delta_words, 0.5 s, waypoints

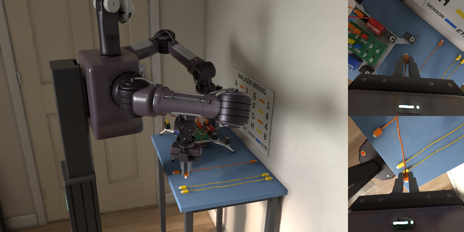R 38 703 1118, 2 100 8, 97 0 -26, 12. L 178 627 1389, 25 93 26, 71 0 -70, 12. Base. Camera 789, -1 38 92, 100 2 0

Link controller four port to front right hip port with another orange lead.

R right 19 up 76 away 159 tipaway 11 ccw 17 tipright 2 close 12 L left 28 up 49 away 41 tipnear 18 ccw 24 tipleft 11 close 12 B500500500
